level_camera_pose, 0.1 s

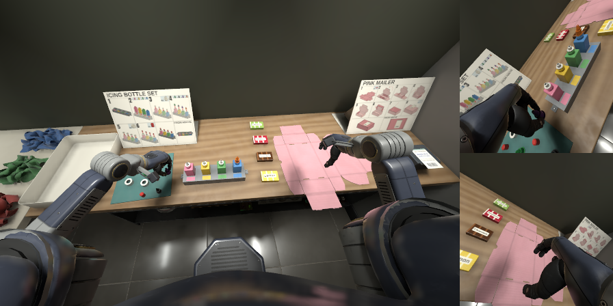R 372 494 335, 0 100 0, 18 0 98, 68, tips 15 5 125, 24 88 125, 6 89 125, -10 41 66, -21 39 60. L -263 568 307, 0 100 0, -39 0 -92, 4, tips 15 -34 124, 15 -61 125, 7 -45 62, -10 -43 56, -22 -42 51. Base. Camera 711, 0 82 57, 100 0 0
R593624334500600500518500598068t500500500i500500500m500500500r500500500l500500500 L434642327500600500461500408004t500500500i500500500m500500500r500500500l500500500 B500500500

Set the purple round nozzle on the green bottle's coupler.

L446641330500600500461500408000t501489497i502511496l501501501
